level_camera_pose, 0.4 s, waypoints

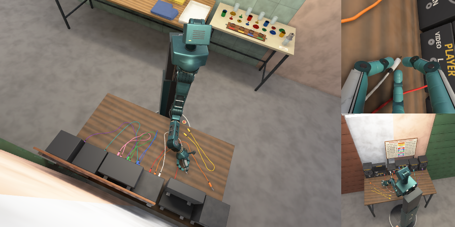R 260 1354 257, 29 56 -78, -72 -41 -56, 21, tips 0 -18 152, 16 9 152, -17 10 152. Base. Camera 1374, 10 88 47, 99 -11 0
R565838314529556422428459444021t500500500i500500500m500500500 B500500500

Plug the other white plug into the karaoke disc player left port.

R565839314529556422428459444016t500503500i497499500m502498500
